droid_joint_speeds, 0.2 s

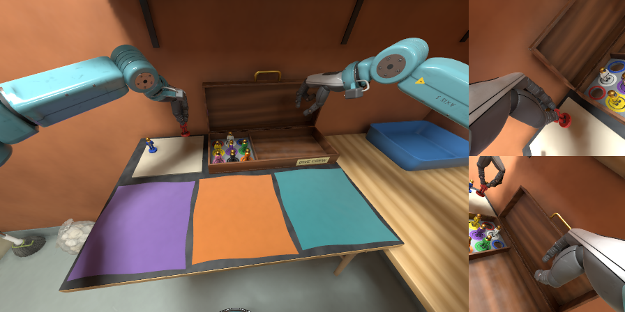R joints 102 56 -74 92 -95 52 -172, 643 -246 200, 26 15 -95, 83 48 30, 11, tips 15 28 124, 16 65 125, 7 44 74. L joints 108 32 -87 82 66 -66 44, 675 148 152, 9 -1 -100, -98 18 -9, 5, tips 16 -34 124, 21 -51 125, 4 -57 126. Torso joints 228. Base. Head -3 43. Camera 184 -4 427, 73 -4 -68, -5 -100 0

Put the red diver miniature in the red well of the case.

[0.00, 0.00, 0.00, 0.01, 0.00, 0.00, 0.00, 0.89, 0.000, 0.000, 0.000, 0.000, 0.000, 0.000, 0.000, 0.000, 0.000, 0.00, -0.38, 0.02, -0.07, -0.14, -0.14, 0.29, 1.00, 0.000, 0.000, 0.000, 0.000, 0.000, 0.000, 0.000, 0.000, 0.000, -0.001, 0.000, 0.000, 0.00, 0.00, 0.00]
